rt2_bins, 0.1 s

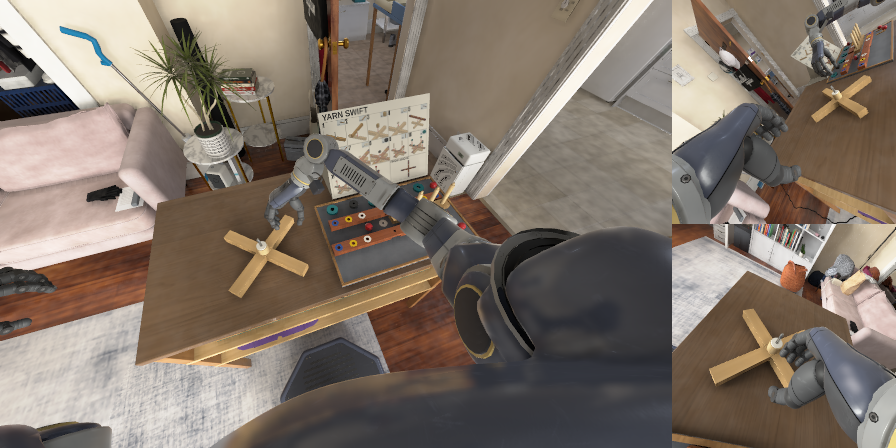R 493 -9 129, -21 5 -98, 14 99 2, 48, tips 15 16 124, 21 80 126, 4 78 125, -12 79 122, -27 78 109. L 382 472 245, 26 -31 -91, -58 70 -41, 56, tips 15 -11 125, 21 -82 126, 4 -82 125, -13 -83 122, -27 -84 109. Base. Head -19 56. Camera 101 -22 670, 53 -18 -83, -32 -95 0

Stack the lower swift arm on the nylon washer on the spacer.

0 129 111 126 126 125 106 137 128 129 128 128 128 128 128 127 128 128 127 128 128 128 128 128 128 128 128 128 128 106 128 128 128 128 128 128 128 128 128 128 128 128 128 128 128 128 128 128 128 128
